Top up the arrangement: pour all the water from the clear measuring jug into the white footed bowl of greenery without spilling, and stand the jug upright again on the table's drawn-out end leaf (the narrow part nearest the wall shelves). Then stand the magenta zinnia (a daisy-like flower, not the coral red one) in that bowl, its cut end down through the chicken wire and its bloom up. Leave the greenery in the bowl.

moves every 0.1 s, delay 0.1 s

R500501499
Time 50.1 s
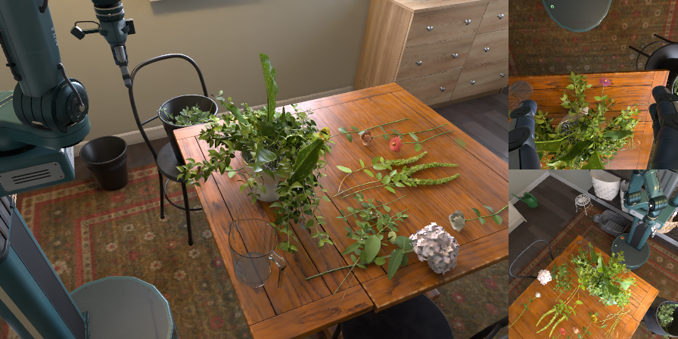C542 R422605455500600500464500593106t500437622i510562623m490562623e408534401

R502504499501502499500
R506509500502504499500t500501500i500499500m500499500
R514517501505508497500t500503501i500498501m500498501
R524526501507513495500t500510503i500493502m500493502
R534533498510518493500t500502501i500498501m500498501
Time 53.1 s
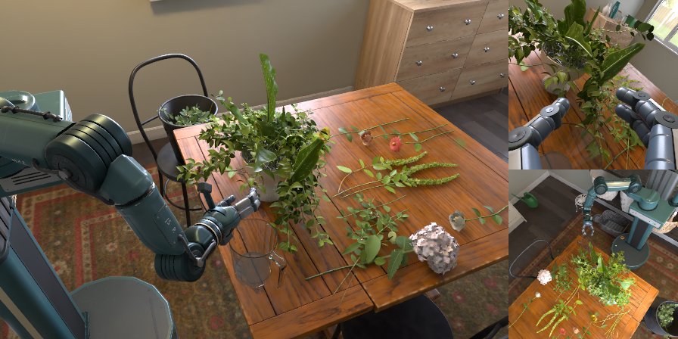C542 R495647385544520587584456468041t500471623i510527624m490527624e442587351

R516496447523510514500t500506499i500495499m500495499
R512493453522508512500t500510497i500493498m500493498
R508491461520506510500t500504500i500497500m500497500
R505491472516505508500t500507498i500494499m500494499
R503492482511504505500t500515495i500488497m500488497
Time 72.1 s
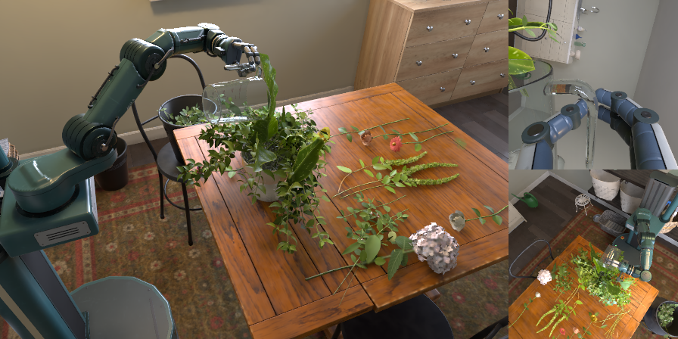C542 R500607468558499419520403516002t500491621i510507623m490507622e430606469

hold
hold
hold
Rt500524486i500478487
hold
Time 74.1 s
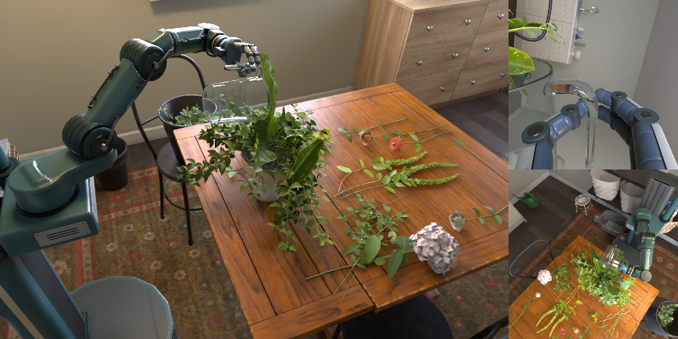C542 R500608468558499419520403516002t500490621i510507623m490507622e430606469

hold
hold
hold
R495500495502500498500
R489499492504500495500
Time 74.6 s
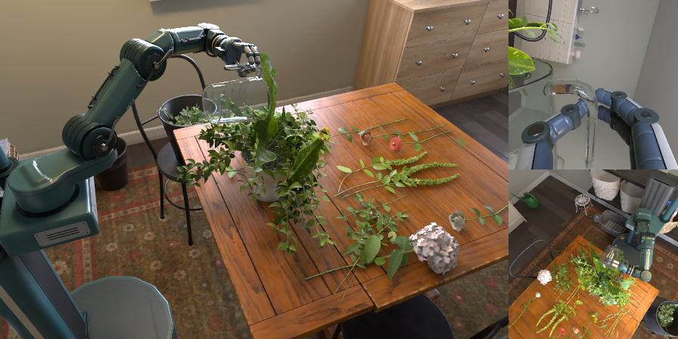C542 R500608468558499419520403516002t500490621i510507623m490507622e430606469

R481497486507500489500
R474496480510500485500
R467495475513501481500
R463494473515501478500
R462495473517500477500e479477473
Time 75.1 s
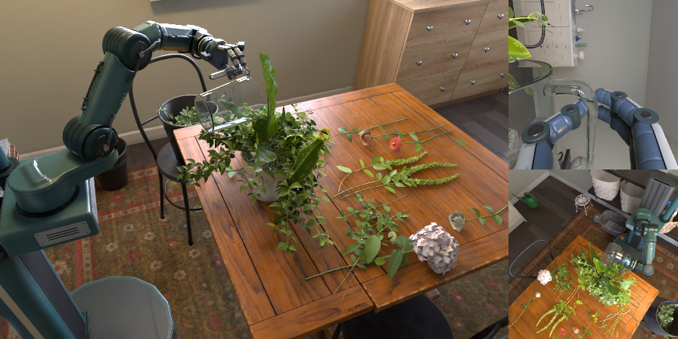C542 R489606461558498419498400501002t500490621i510507623m490507622e422594461

R463497475517500477500
R466500477517500477500
R468502480517500477500e477488484
R469505482517500477500e475490488
R469507484517500477500e474492491
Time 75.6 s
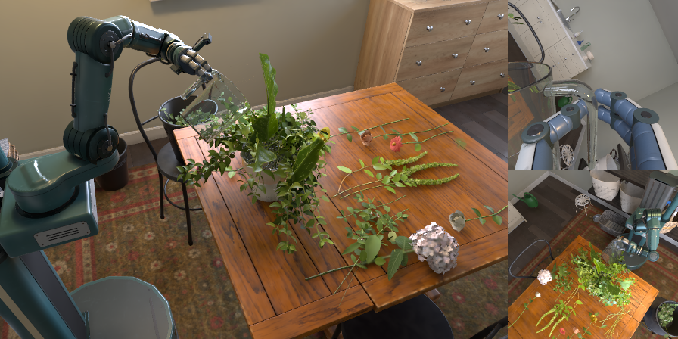C542 R471605449559498419458414472002t500490621i510507623m490507622e411584448

R470508485518499477500e475493491
R470508486518499477500e475495491
R469509493518498477500e475497494
R467512502518496478500
R464515516518494480500
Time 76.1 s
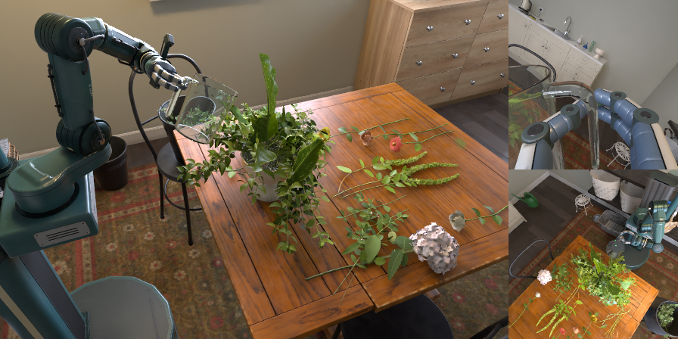C542 R455608442561498420430451448002t500490621i510507622m490508623e397581443

R462517527518492481500
R462520537517490482500
R463523543516488484500
R469526546514488487500
R477529548512488491500
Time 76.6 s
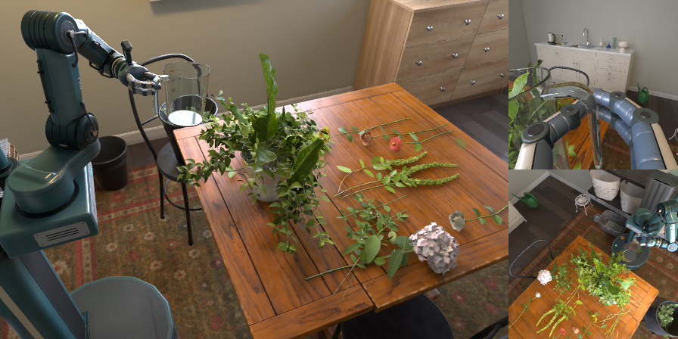C542 R436618458573498432432494427002t500490621i510506622m490508623e387582453

R486532549508489494500
R492534550505488497500
R496535551504488499500
R497536550503488499500
R499539547503489499500
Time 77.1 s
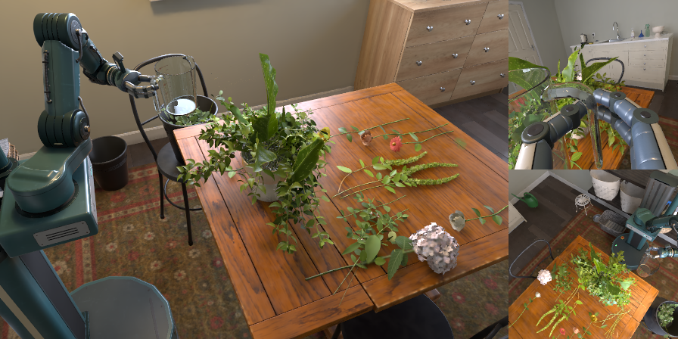C542 R428634485586499448449511415002t500490621i510506622m490508623e380592477

R501542541502491499500
R506546532502494500500
R510550524501496500500
R512552518501497500500
R513553513
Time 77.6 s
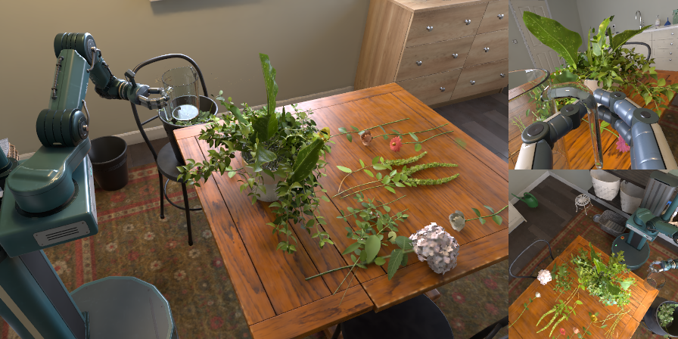C542 R430658506592498460460514409002t500490621i510506622m490508623e378612495

R513549509500499501500
R512544505
R509536503499500501500
R506528501
R503519500499499501500
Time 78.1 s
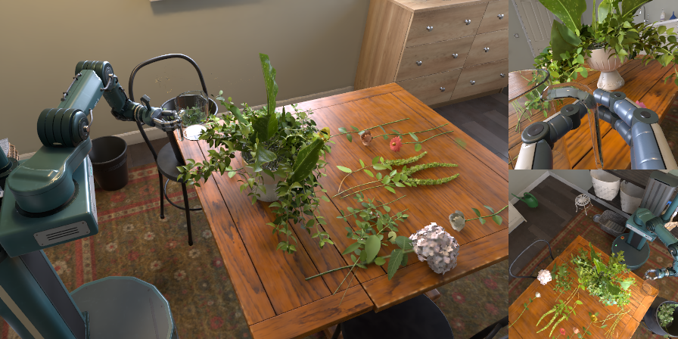C542 R435682511592498461461513409003t500490621i510506622m490508623e382635501

R501512499
R500507499
R500504499
R500502499
hold
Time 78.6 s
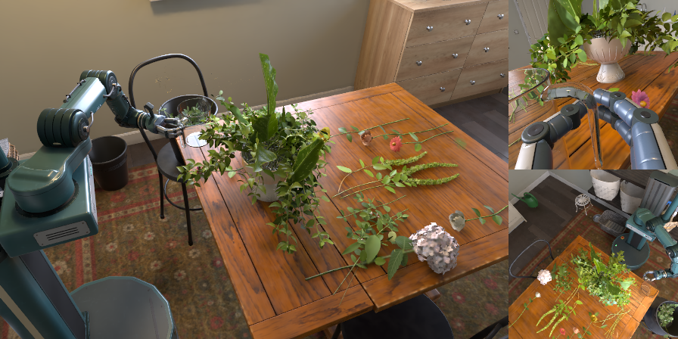C542 R436688511592498461462511408002t500490621i510506622m490508623e382642501

hold
Rt500513494i500489495m500487494
Rt500501500i500499500m500499500
Rt500499500i500501500m500501500
Rt500497500i500502500m500502500
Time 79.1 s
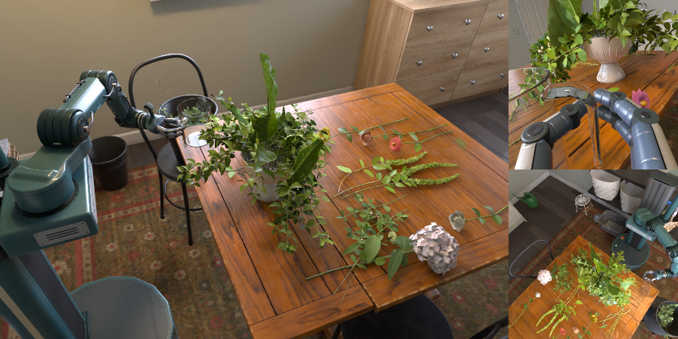C542 R436688511592498461462511408004t500489621i510507623m490509623e382642501

Ri500502499m500502499
hold
hold
hold
Rt500499499i500501500m500501500
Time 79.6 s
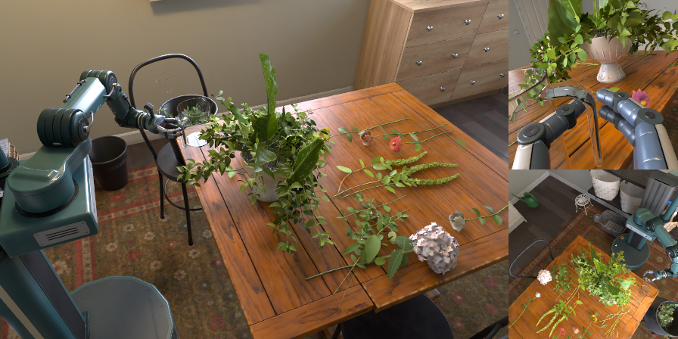C542 R436688511592498461462512408010t500486622i510510622m490512623e382642501

R499501499500498500500i500501500
R497501499500496500500t500496500i500506501m500504501
R495500499500494500500t500495501m500504501
R491500501500494500500t500495501i500507501m500505501
R485501503500494500500t500498501m500504500
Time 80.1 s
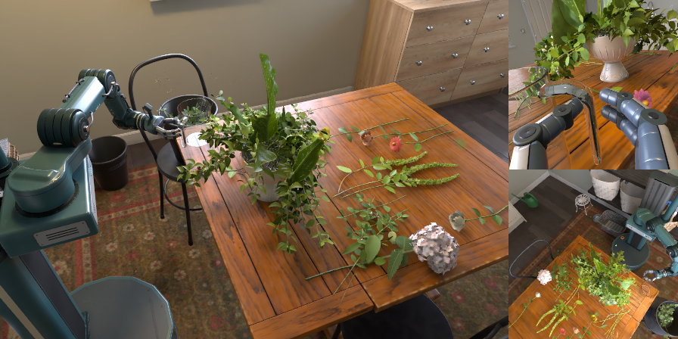C542 R435688511594498466467511406017t500483621i510514623m490514623e381640501

R480498504500495500500
R478492505
R479483504
R484473502
R489466500
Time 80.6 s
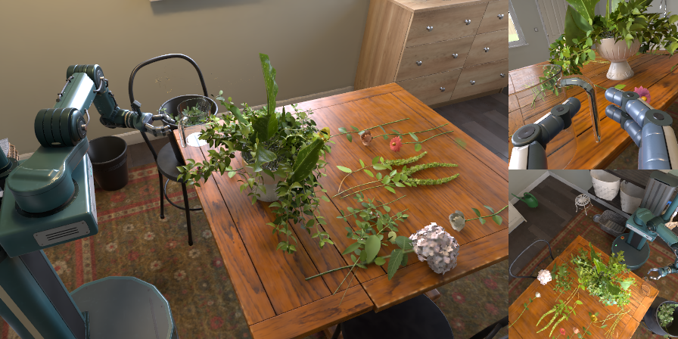C542 R426685514596498473473511404023t500481622i510518623m490518623e373636501

R493464499
R496470498
R498479498
R499489499
R500496499
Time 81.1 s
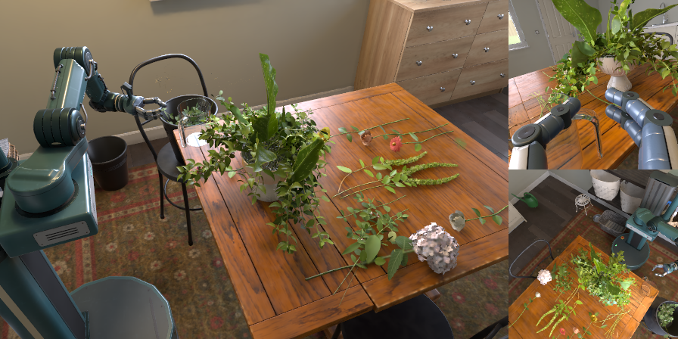C542 R422668514596499473473511404023t500481622i510518623m490518623e371621498

hold
hold
R500501499
Rt500498501i500502501m500502501
Rt500487503i500513503m500513503
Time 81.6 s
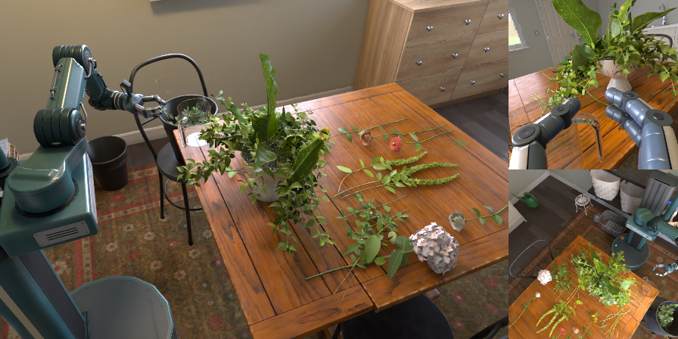C542 R422667514596498473473511404023t500481622i510518623m490518623e371621498

Rt500474504i500529503m500528503
Rt500463500i500534500m500538500
Rt500468497i500532497
Rm500520496
Rt500491497i500511497
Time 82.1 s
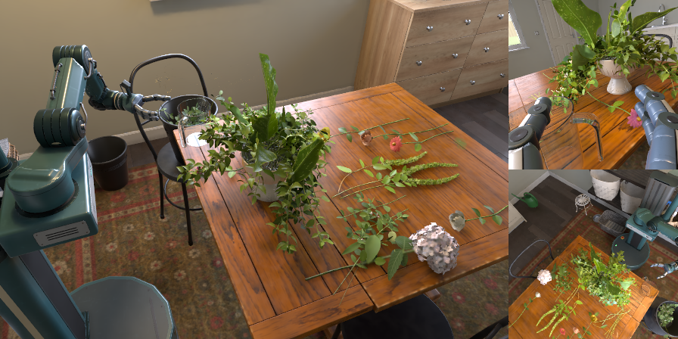C542 R422667514596498473473511404093t500445625i510552626m490554626e371621498

hold
hold
R502501497501501500500t500500499i500500499m500500499
R504503495503502500500t500503500i500497500m500497500
R506505491505504501500t500508503i500494502m500494502
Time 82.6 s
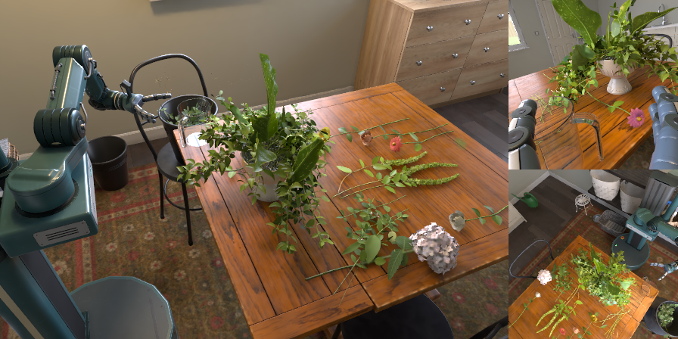C542 R422667514596498472472512405106t500437622i510562623m490562623e371621498

R509506488507507501500t500503500i500497500m500497500
R511507486509508501500t500504501i500497501m500497501
R512508485511509501500t500512502i500490502m500491502
R511508485512509500500t500502499i500497499m500497499
R510508486512509500500t500504498i500494499m500495499
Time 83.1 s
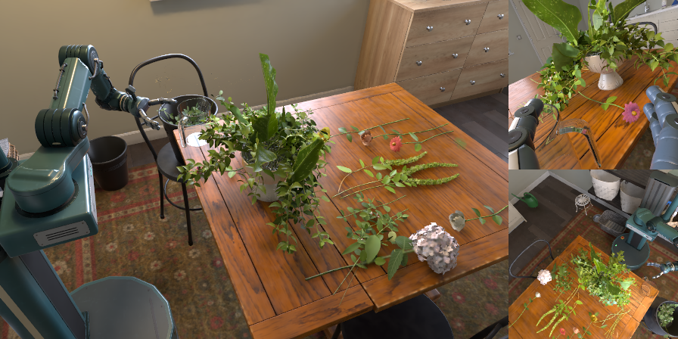C542 R427671508592504461461524411096t500445624i510556624m490556625e376620498

R509508486513509500500t500500499i500500499m500501499
R508507487513509500500t500512501i500491501m500492501
R507506488513509501500t500501499i500497499m500497499
R506506489513509500500t500504499i500494499m500494499
R506506489514509500500t500501498i500501499m500502499
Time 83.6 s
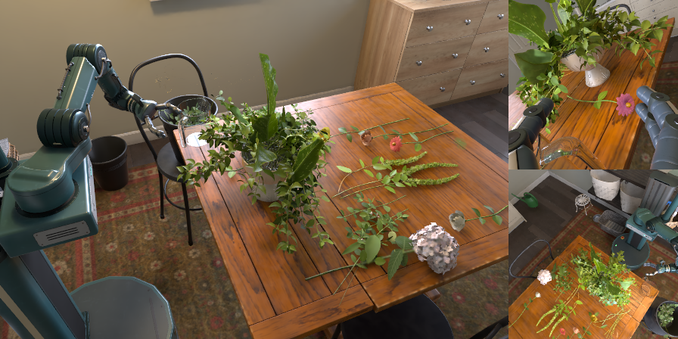C542 R431674501584515449448543427079t500454624i510547624m490548624e382619497

R505506490514509500500t500510500i500493500m500494500
R504506490514509500500t500502500i500495498m500496500
R504505490514509500500t500503496i500492493m500489492
R504505490515509499500t500505491i500496494m500491490
R503505491515509499500t500508489i500496493m500494491
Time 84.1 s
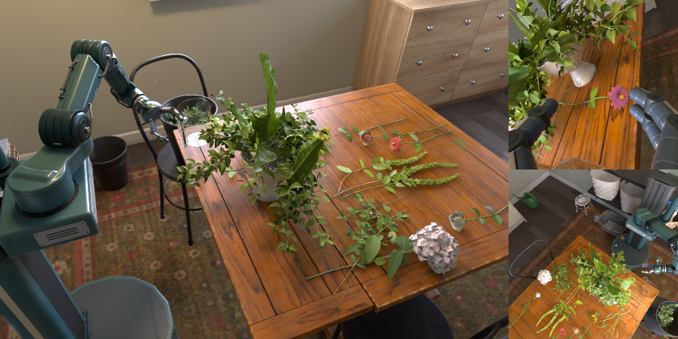C542 R434678496575529441437559450067t500458622i510539621m490541622e387615495

R502506491514509500500t500504494i500496494m500497494
R503506491515509500500t500504495i500496494m500496494
R503506491515509499500t500507495i500496494m500495495
R503506492515509499500i500496496m500495497
R504506492515509500500t500506498i500495498m500496499
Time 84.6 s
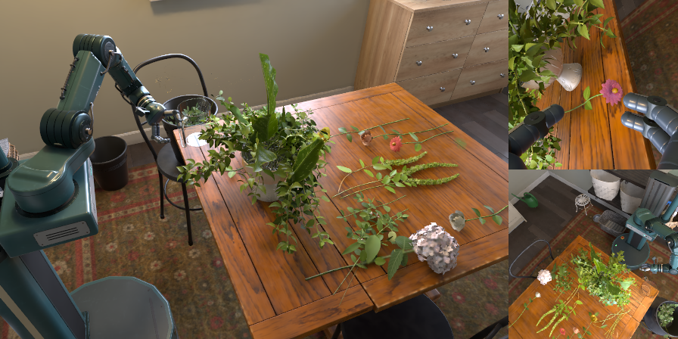C542 R435681492566545439432570479049t500468611i510532611m490531610e391610492

R505506492515509500500t500504499i500492499m500495500
R506507492514510499500t500504500i500495500m500495500
R506508493514510499500t500509500i500492500m500492500
R508509493515510500500t500505500i500495500m500495500
R510509493515511499500t500506500i500495500m500495500
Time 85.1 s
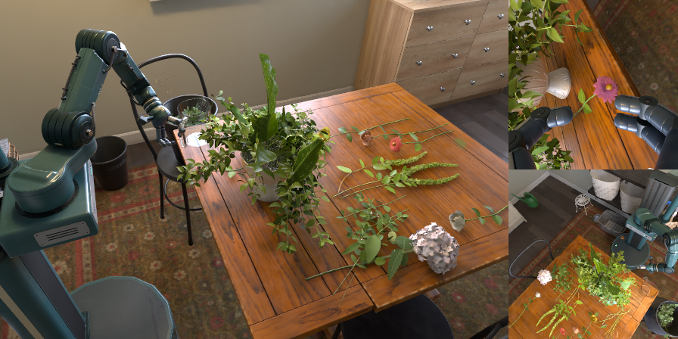C542 R438684489556560443432573510033t500476608i510524609m490524609e396605487

R513510493516512499500t500499500i500495500m500495500
R516512494517512499500t500500501i500495500m500495500
R521515494517514498500t500501500
R525517495517515497500t500503500
R531518497517516497500t500503498i500497499m500497499
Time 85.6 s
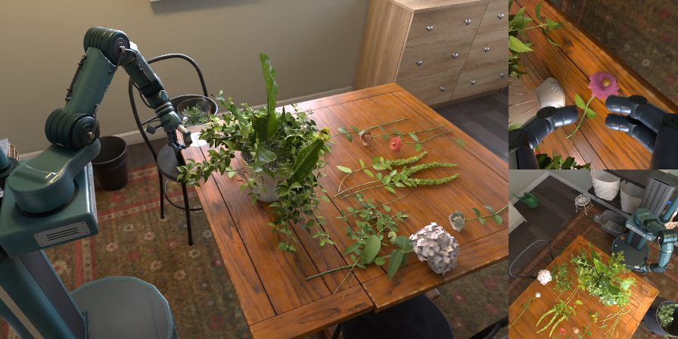C542 R446691486545574451440566545022t500480609i510516609m490516609e406603482

R534519498516516497500t500506497i500494498m500494498
R533518499514514497500t500501500i500499500m500499500
R529516500511512497500i500502501m500502501
R521511500508508497500
R514507499505505498500
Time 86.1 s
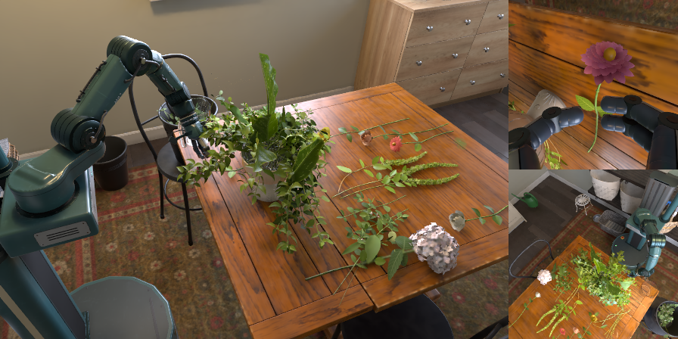C542 R462700486538584460460553575015t500484607i510514608m490513608e420609479

R507503499
hold
R499501499501500500500
hold
hold
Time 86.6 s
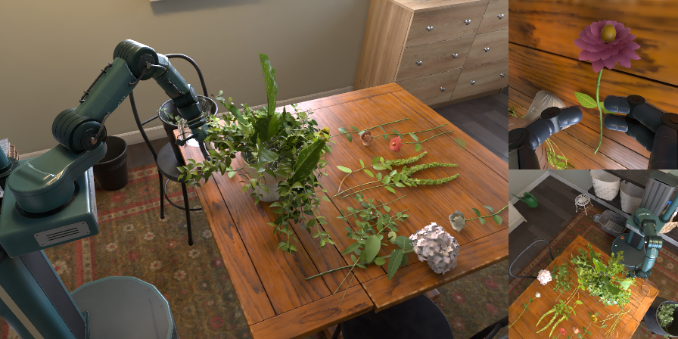C542 R466702486537585462465550579018t500483608i510516609m490515609e422610478

hold
hold
hold
hold
hold
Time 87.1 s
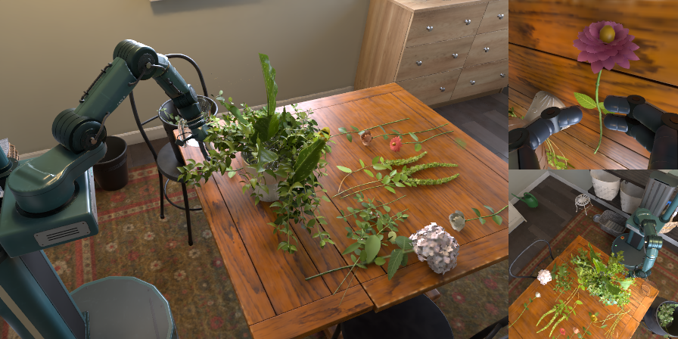C542 R466702486537585463465550579018t500483608i510516609m490515609e422610478

hold
hold
hold
hold
hold
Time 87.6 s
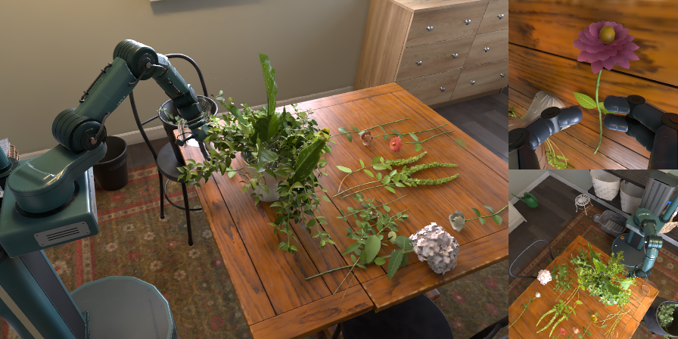C542 R466702486537585463465550579018t500483608i510516609m490515609e422610478

R501503498
R501505497501501499500t500501500i500499500
R502510496501503499500
R503514495501503499500
R505516494502503499500m500499500
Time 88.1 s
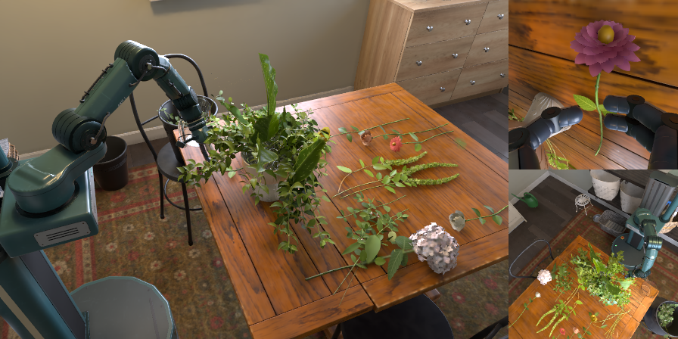C542 R467704486537585462467550580017t500484608i510515609m490515609e423612479

R505516494502502499500
R504514494501501499500
R503511495501501500500
R503507496
R502504497
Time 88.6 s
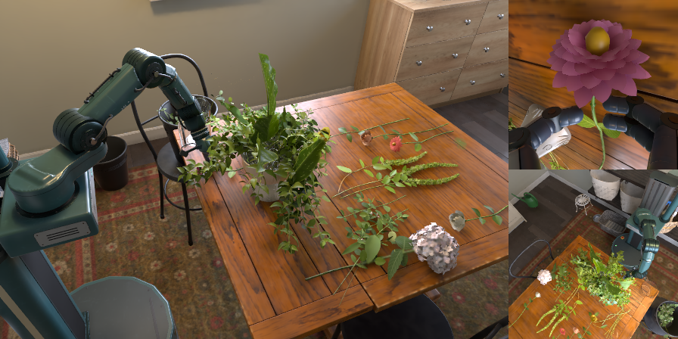C542 R469712483537585463471549582016t500484608i510515609m490515609e427617479

hold
R500501498500500500500
Rt500504500i500496500m500496500
Rt500505500i500495500m500495500
Ri500495500m500495500
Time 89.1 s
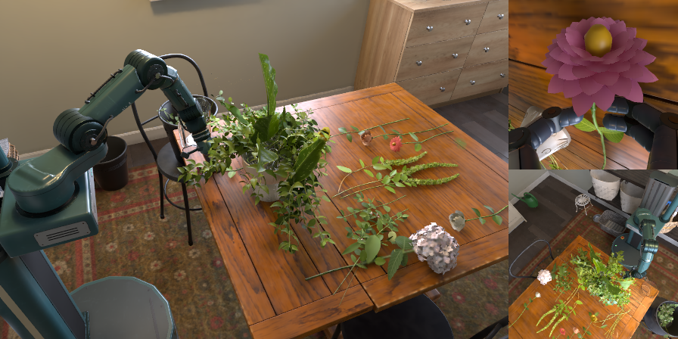C542 R470712483537585463471549582015t500485608i510514609m490514609e427618479

Rt500504500i500495500m500495500
Ri500495500m500495500
Rt500503500i500495500m500495500
Rt500504500i500495500m500495500
Rt500502500
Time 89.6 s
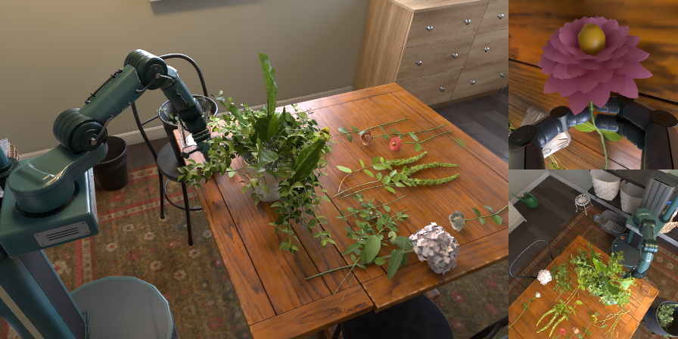C542 R470713483537585463471549582002t500491608i510507609m490507609e427618479

Rt500502498i500498498m500498498
Rt500504496i500497497m500496497
Rt500507494i500495495m500494495
Ri500495496m500495496
Rt500507496i500494497m500493496
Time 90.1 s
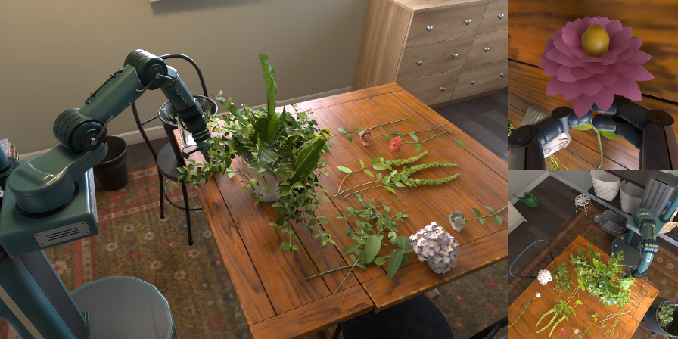C542 R470713483537585463471549582000t500492607i510505609m490505609e427618479

hold
hold
R499500499
R499499500
R497497501
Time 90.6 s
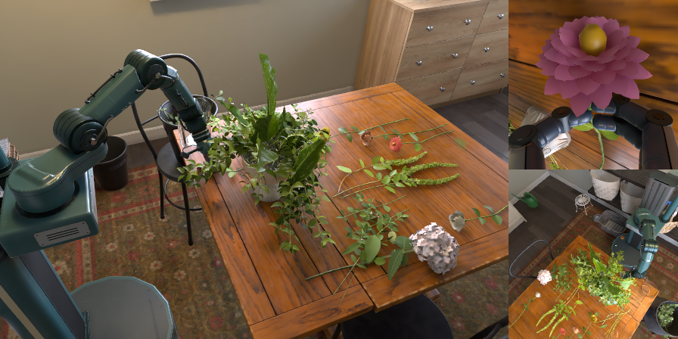C542 R470712483537585463471549582000t500492608i510504609m490505609e427618479

R495494501
R492490502
R490488503
R489488503
R490489502
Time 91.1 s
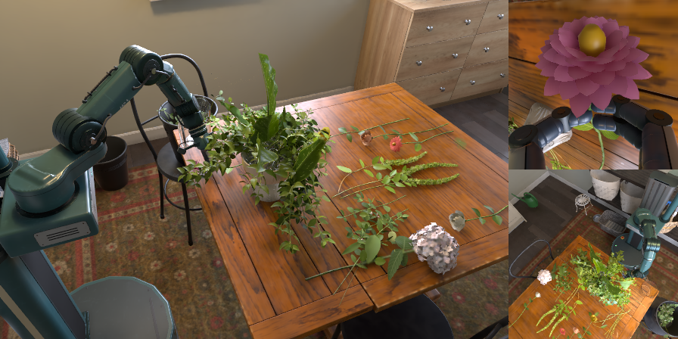C542 R467708484537585463471549582000t500492608i510504609m490505609e424614479

R492492501
R494495500
R497498499
R499499499
hold
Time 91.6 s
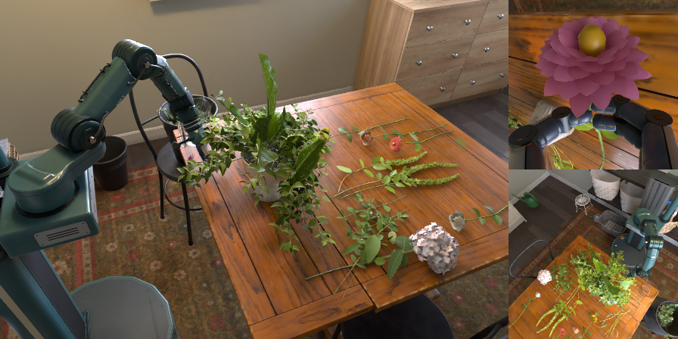C542 R463704485537585463471549582000t500492608i510504609m490505609e421610479

hold
hold
hold
hold
hold
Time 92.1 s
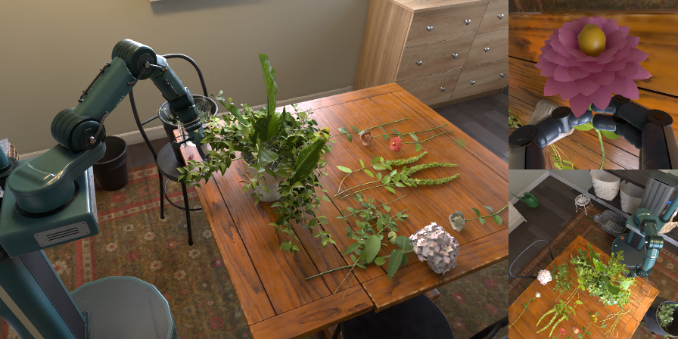C542 R463704485537585463471549582000t500492608i510504609m490505609e421610479

R495500498
R489498497
R480495496500499500500
R472492493499498501500
R465488488498495502500
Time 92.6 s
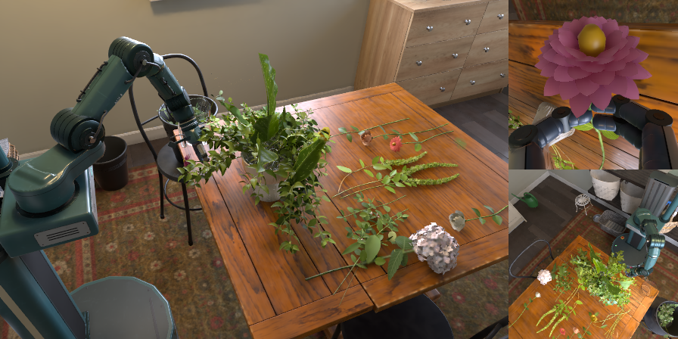C542 R459703485537585463470549582000t500492608i510504609m490505609e418608479

R462485483497492504500
R462482479495489505500
R464480477493487506500
R468477479492485508500
R474474483490484509500
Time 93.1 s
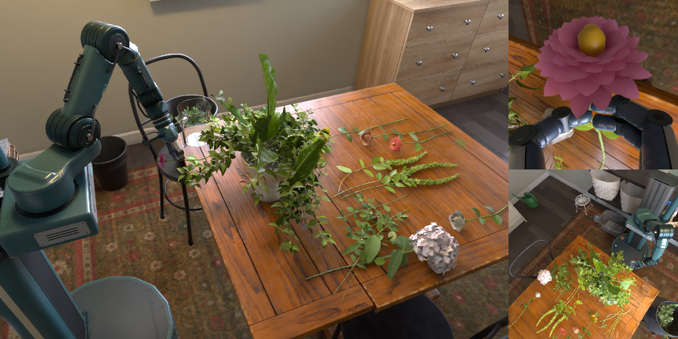C542 R440694476538585463454551572000t500492608i510504609m490505609e406595474

R483471489488483510500
R491467495487482511500
R497462498485482511500
R501458499483482511500i500495497m500492494
R505455498482481510500e496492484
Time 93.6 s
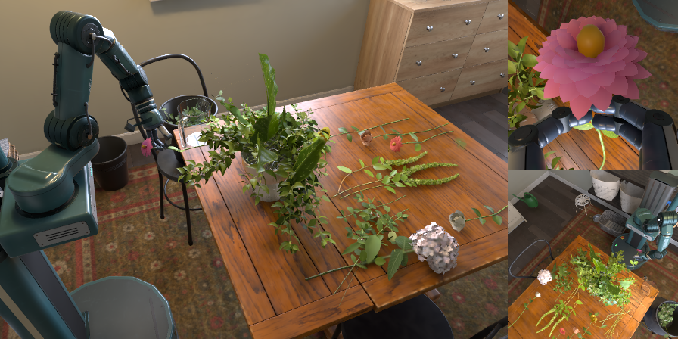C542 R432677471535583457426553542000t500492608i510504609m490505609e396586463

R508454498482481509500
R511453497482481509500t500505498i500495498m500497500
R514452497482480508500
R517452498482479507500
R520452499482479506500i500494497m500497499
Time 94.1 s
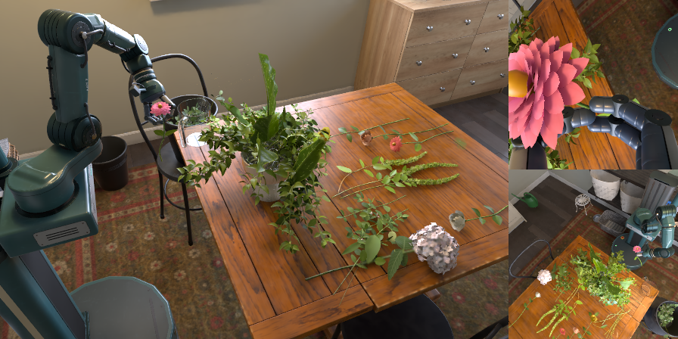C542 R437652471539574445411545496000t500495607i510503609m490500607e394583455

R523453500482479505500
R525454501482479504500
R528457502483478504500
R529459503485477503500
R531462502486476502500
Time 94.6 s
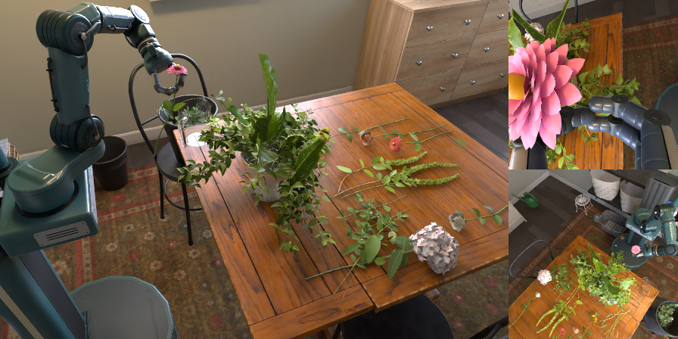C542 R449627472555561443418527450000t500495607i510503609m490500607e395582452

R532465501486475500500
R532469499487474499500
R531472498489474498500
R529477495491474497500
R528482492491474496500
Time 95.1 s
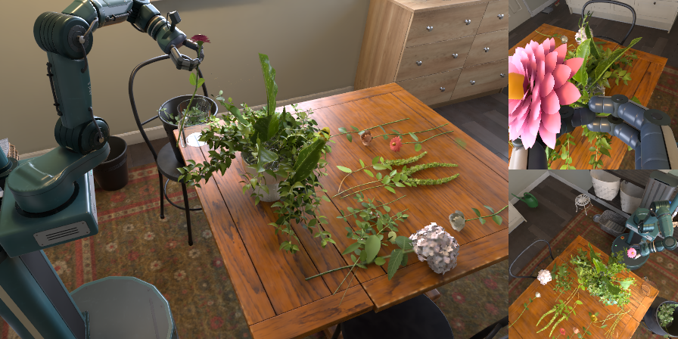C542 R467609473576550459449509415000t500495607i510503609m490500607e397581444

R526486488492474495500
R523489486494476495500
R516494486496481496500
R510497489498487496500t500506497i500493496m500496498
R507499491499489497500e500502478
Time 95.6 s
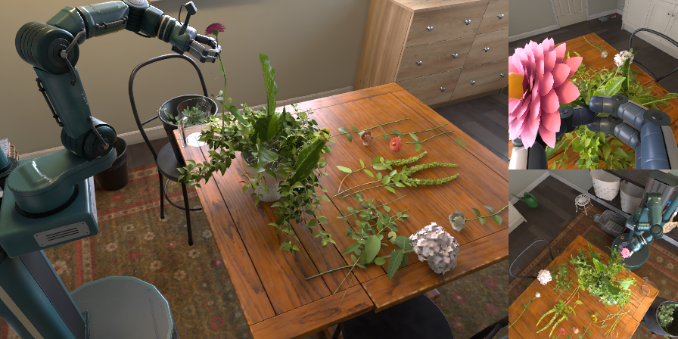C542 R480601469591540490489499401000t500495607i510503609m490500607e396581426

R508499491498490497500e512502471
R510501486498488496500e521501459
R513503480498485495500e520500451
R514507479498484494500e512500458
R513512484499487495500e505499472
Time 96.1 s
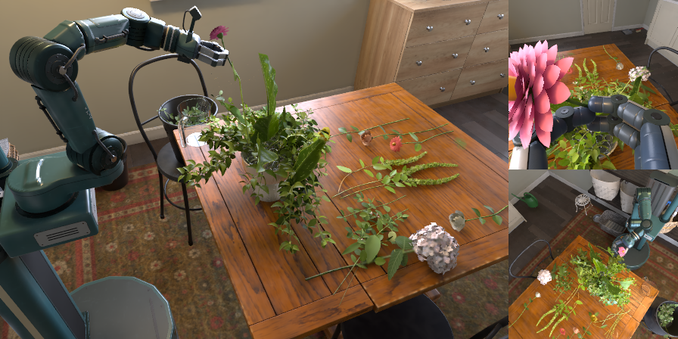C542 R485601463594534509511495401000t500495608i510503609m490500608e402581408

R512516491500492496500e504499486
R512519495500496498500e507498495
R510517498500498499500e507499500
R506512498e506499501
R503507499
